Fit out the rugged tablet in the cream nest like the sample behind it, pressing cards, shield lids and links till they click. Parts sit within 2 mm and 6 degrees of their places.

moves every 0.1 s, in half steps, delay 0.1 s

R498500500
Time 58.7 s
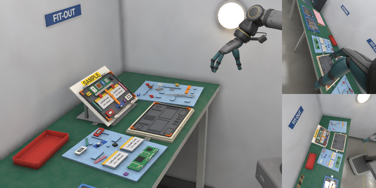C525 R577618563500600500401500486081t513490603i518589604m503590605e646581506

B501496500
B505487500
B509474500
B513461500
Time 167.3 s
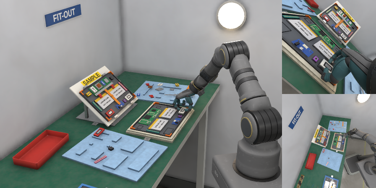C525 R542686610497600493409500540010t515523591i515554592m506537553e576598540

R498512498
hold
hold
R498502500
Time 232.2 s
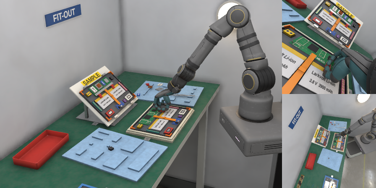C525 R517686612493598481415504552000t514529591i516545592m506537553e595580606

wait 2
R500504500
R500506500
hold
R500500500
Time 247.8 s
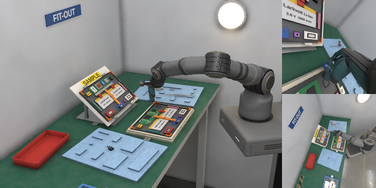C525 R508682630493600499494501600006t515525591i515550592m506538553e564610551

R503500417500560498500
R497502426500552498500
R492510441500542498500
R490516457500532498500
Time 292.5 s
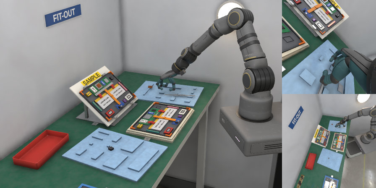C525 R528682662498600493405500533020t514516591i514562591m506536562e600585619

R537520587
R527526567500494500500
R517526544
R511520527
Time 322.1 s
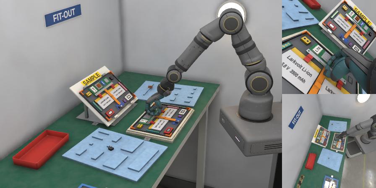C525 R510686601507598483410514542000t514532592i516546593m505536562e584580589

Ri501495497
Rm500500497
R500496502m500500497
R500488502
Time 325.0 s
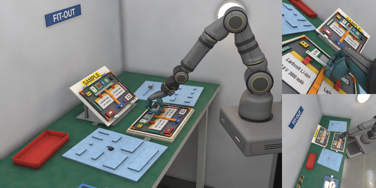C525 R509683601493599485409500541000t515532591i516546592m505538553e587578588

R500504502
R500508502498500502500
R500512500
R500514500
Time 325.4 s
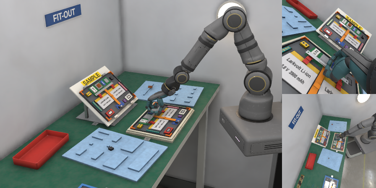C525 R509684601492598481409500541000t515532591i516546592m505538553e587579592

R500514500
R498510500
hold
hold
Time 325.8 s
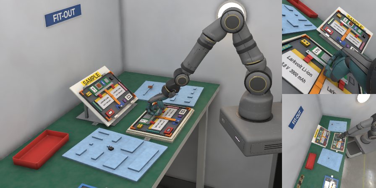C525 R509687601492598481409500541000t515532591i516546592m505538553e586580592

R500500500
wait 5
Rt500503499i500497499
R498498502t501500500i500499500
R498496502t500499500i500501500
Rt500498500i500502500
R500496500t500497500i500503500
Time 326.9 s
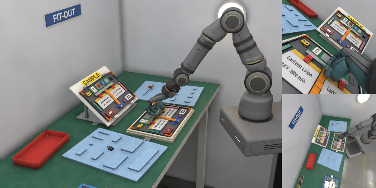C525 R509686601492598481409500541000t515531591i516546592m506538553e586579592

R500496500t499493500i499508500m500499503
R500490500t499492501i499509500m500500505
R499484504t499494500m500500505
R499480514500506500500m500500505
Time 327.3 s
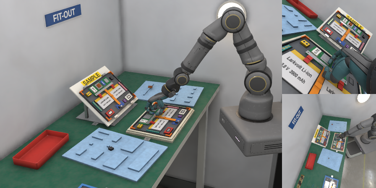C525 R509685601492598481409500541007t515526591i515553592m506537556e586579592

R499480535500516500500m500500504
R497484567502530498500t500499500m500500503
R496492597505544497500m500500502
R496498622505556495500
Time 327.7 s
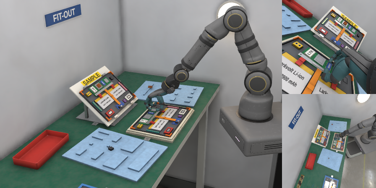C525 R509682607490598482413500549012t514523591i515557592m505537561e588578591

R495500636505564495500
R495498644505566495500
R495498646507566495500
R494498648507566495500
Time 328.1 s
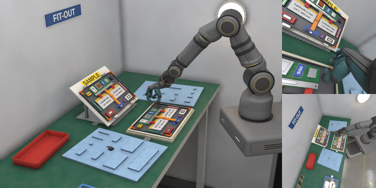C525 R509682629488599489436501577012t514522591i515557592m505537562e580582586

R492500647505568495500
R493500645503568495500
R493500644504566493500
R495500634504562493500
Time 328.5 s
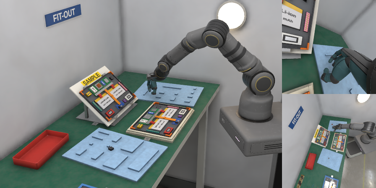C525 R507682656488599496472501596012t514522591i515557592m505537562e567592585

R496502622503556495500
R496508597501546496500
R497514575500534498500
R500518551500522498500
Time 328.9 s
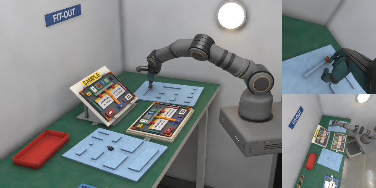C525 R507682678492600500507500600012t514522591i515557592m505537562e557608594

R499518533502514498500
R498514518500508498500
R500508510
R499504504500502500500
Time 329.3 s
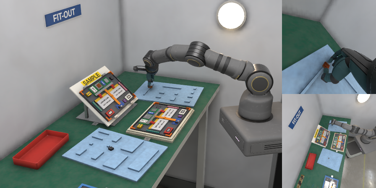C525 R507686686493600501519500598012t514522591i515557592m505537562e555616600

hold
R500500500
hold
hold
R500490500t500505500i500495500
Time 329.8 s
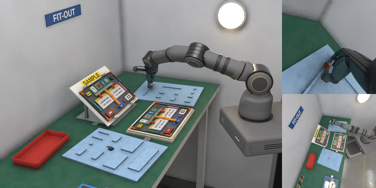C525 R507686686493600501519500598012t514522591i515557592m505537562e554617600

R500480498
R501476486500494500500i501495500
R501480465498484502500i501496500
R501488433498470502500
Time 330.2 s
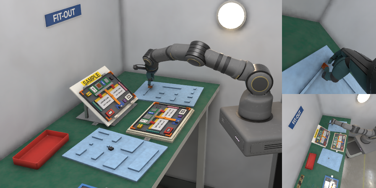C525 R507683684493600501516500599005t514527591i515551592m506537562e555613598

R504494401496456501500t500501500
R505498375494444501500t501502500
R506500362492438500500t501498499i500498499
R505500356492436500500t500501498i500496498m500500499
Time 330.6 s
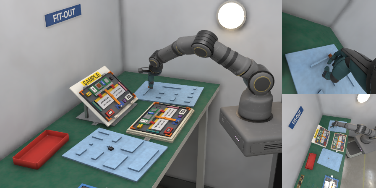C525 R507682667492600496489503599002t515528591i516550592m506537562e560602590

R505500356492436498500t500500499i500499499m500500501
R503500356490436498500t500503499i500498499m500500499
R503500356490436498500t500505499i500497499m500500497
R503500356491434496500t500501501i500502501m500500501
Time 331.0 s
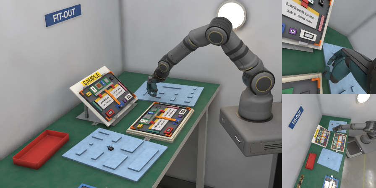C525 R508682637496599488447508585000t515530589i516547590m506537561e575586584

R505500358493436496500m500500501
R505500368493440496500
R502500382493446496500m500500501
R501500404495456495500
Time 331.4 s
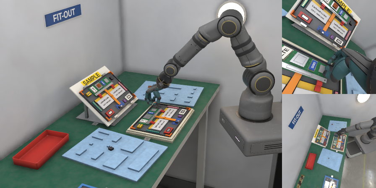C525 R509682615502599485422511562001t515530590i516549592m506537562e582581584

R501500427495466495500
R500506449496478497500
R501512467496486499500
R500514482498492500500
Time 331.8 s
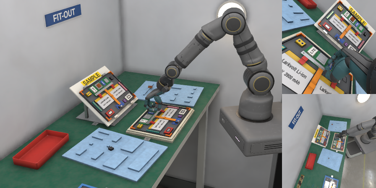C525 R509683603508598484412514545001t515530590i516549592m506537563e585579586

R500510492
R499504496
hold
hold
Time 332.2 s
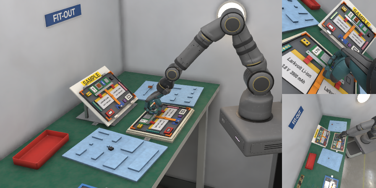C525 R509684601508598483411515542001t515530590i516549592m506537563e584580586

hold
R498502500
R498506502498498500500
R498510502498498502500
R500512502
R502512500
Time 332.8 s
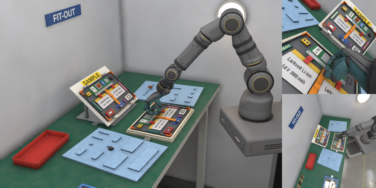C525 R509685601508598483410515541001t515530590i516549592m506537563e584580587

hold
hold
R500500500
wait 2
Rt500505500i500495500
